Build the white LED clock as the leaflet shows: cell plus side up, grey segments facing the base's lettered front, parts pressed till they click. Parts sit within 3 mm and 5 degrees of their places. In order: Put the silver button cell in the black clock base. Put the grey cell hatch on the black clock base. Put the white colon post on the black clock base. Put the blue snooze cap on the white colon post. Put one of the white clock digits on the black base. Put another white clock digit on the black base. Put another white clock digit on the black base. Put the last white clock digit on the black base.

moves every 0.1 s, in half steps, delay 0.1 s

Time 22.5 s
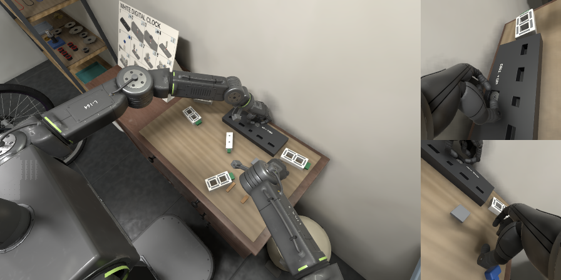C558 R531662314499600500573500569024t514514591i513565591m505536563r492534556l482533551e534606225 L530666370500600500400500499012t514478590i515445591m505463557r492465550l482466545e436600359

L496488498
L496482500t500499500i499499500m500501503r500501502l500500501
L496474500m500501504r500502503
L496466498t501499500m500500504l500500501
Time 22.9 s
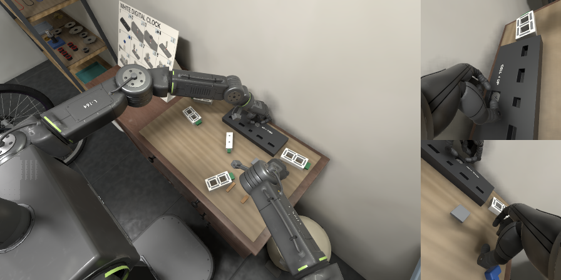C558 R531662314499600500573500569024t514514591i513565591m505536563r492534556l482533551e534606225 L530665369500600500400500499012t514478591i515445591m505463557r492465551l482466546e436599359

L496460498m500500503r500501502l500500501
L496456498r500500502l500500501
L496468498l501501503
L498482498
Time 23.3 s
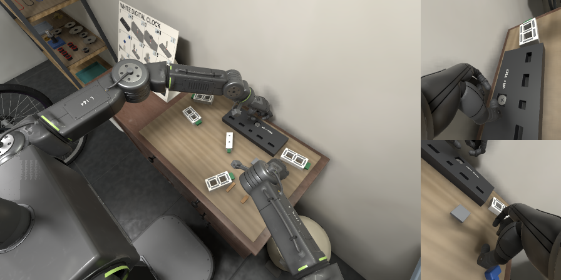C558 R531662314499600500573500569024t514514591i513565591m505536563r492534556l482533551e534606225 L529659370500600500400500499011t514477591i514444591m505464562r492467554l482466547e435595360

hold
Lr500500501l500500501
hold
hold
hold
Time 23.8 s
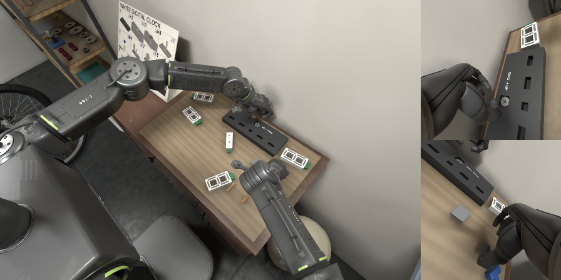C558 R531662314499600500573500569024t514514591i513565591m505536563r492534556l482533551e534606225 L530657369500600500400500499011t514477591i514444591m505464562r492467556l482467550e435594360

L494498500
hold
L494498500
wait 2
Li500500501
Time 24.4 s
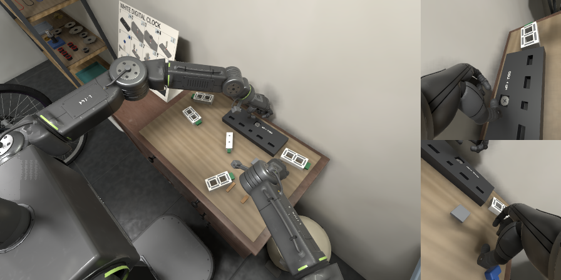C558 R531662314499600500573500569024t514514591i513565591m505536563r492534556l482533551e534606225 L529657370500600500400500499011t514477591i514444591m505464562r492467556l482467550e434594361

Lt500502503i499496505
Lt500511511i498486512
Lt499523513i498475512
Lt501528509i500475507
Lt499522502i501482500
Lt499512499i501492499
